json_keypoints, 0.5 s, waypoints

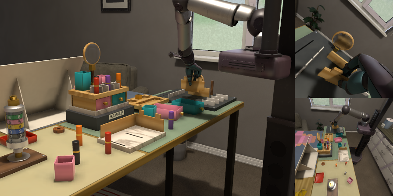R 590 -196 94, 1 -3 -100, 25 -97 4, 1, tips 15 37 125, 25 52 126, 6 55 125, -10 42 56, -22 42 51. Base. Camera -621 1187 452, 73 -64 -24, -65 -76 1
{"arm": {"points": [588.5, -191.8, 213.6, 587.1, -185.6, 93.3, 592.4, -206.2, 94.0], "thumb": [14.8, 37.1, 124.6], "index": [24.9, 52.0, 126.0], "middle": [6.4, 54.7, 124.9], "ring": [-10.2, 41.9, 55.9], "little": [-21.9, 41.8, 51.0]}, "base": [0.0, 0.0, 0.000]}

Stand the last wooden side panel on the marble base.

{"arm": {"points": [501.5, -65.8, 246.4, 486.6, -51.8, 127.7, 501.1, -65.5, 126.0], "thumb": [17.6, 55.7, 117.7], "index": [21.5, 42.0, 122.0], "middle": [6.1, 47.8, 121.6], "ring": [-9.9, 41.8, 56.5], "little": [-21.5, 41.8, 50.8]}, "base": [-0.1, 0.0, 0.000]}
